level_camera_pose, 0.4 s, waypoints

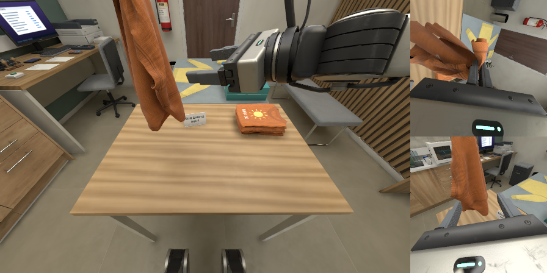R 1 97 294, -80 25 54, 51 -18 84, 80. L -159 -75 352, 0 64 77, 1 -77 64, 5. Base. Head 0 46. Camera 453, 0 72 70, 100 0 0
R500524324420525554551482584080 L460481338500564577501423564005 B500500500 E500500

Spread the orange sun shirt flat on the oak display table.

R505539322413510548548493588080 L460481338500564577500423564000 E500499
